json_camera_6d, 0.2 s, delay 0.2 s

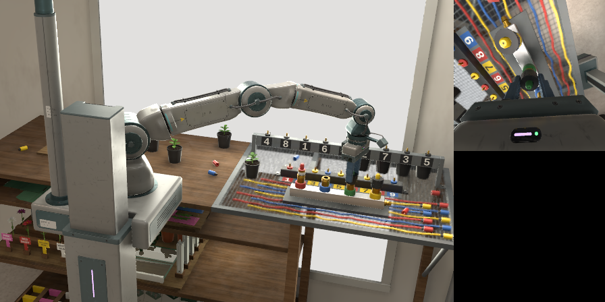R 409 81 1963, -4 91 40, -58 31 -75, 36. Base. Camera 962, 3 -92 -40
{"arm": {"position": [0.409, 0.081, 1.963], "rotation": [0.812, 0.263, -0.521, -0.582, 0.309, -0.752], "gripper": 0.036}, "base": [0.000, 0.000, 0.000]}

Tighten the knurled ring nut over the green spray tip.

{"arm": {"position": [0.409, 0.082, 1.963], "rotation": [0.079, 0.389, -0.918, -0.996, 0.002, -0.085], "gripper": 0.026}, "base": [0.000, 0.000, -0.001]}
